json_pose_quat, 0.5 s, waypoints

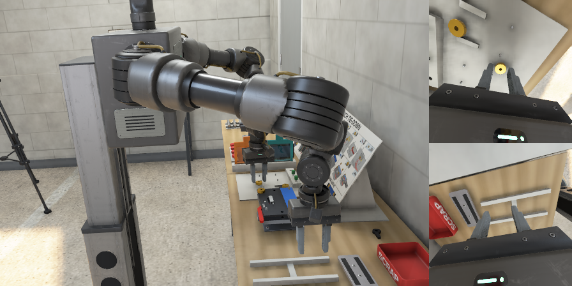R 440 -278 96, 1 0 -100, -100 -3 -1, 46. L 375 287 26, 0 0 -100, -98 -17 0, 31. Base. Camera 232 -1069 637, -1 95 -32, 100 -1 -6
{"right": {"position": [0.440, -0.278, 0.096], "rotation": [0.003, -0.717, 0.697, -0.001], "gripper": 0.046}, "left": {"position": [0.375, 0.287, 0.026], "rotation": [0.001, 0.766, -0.643, -0.001], "gripper": 0.031}, "base": [0.000, 0.000, 0.000]}

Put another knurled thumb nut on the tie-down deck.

{"left": {"position": [0.375, 0.287, 0.017], "rotation": [0.001, 0.768, -0.640, 0.000], "gripper": 0.000}}
